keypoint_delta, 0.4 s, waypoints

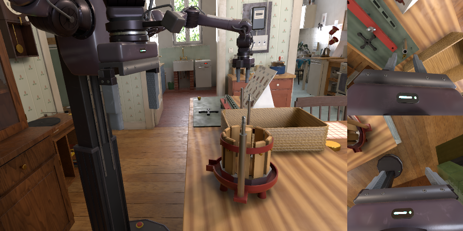R -73 111 377, 0 100 0, -42 0 -91, 110. L 377 210 1211, 0 100 0, 65 0 -76, 44. Base. Camera 447, -2 31 95, 100 6 0

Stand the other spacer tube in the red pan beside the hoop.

R500499503501500499501500499 L501556498500499500500499500
